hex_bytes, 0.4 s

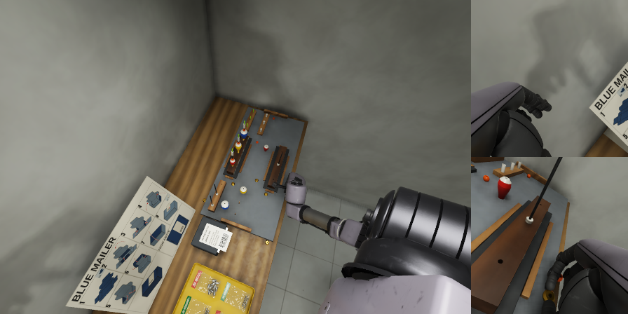R 249 972 394, -8 100 3, 47 2 88, 4, tips 15 32 108, 22 58 109, 5 44 70, -11 41 63, -27 38 57. L -434 592 -173, 0 100 0, 81 0 -58, 96, tips 15 12 123, 26 -105 124, 5 -106 125, -16 -106 122, -40 -102 103. Base. Head -54 60. Camera 987, 0 87 50, 100 0 0

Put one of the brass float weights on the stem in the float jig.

8157FC725800800800FD0800800800800800800800800800800800800800800800800800800800800800000800800800800800800800800800800800800800800800800800800800800
